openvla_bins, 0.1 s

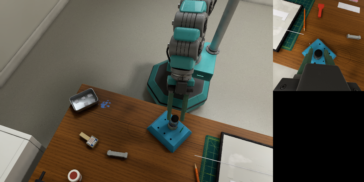R 132 87 745, -6 93 36, -100 -8 4, 33. Camera 774, 1 -54 -84

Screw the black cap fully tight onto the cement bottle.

128 128 128 129 110 99 107
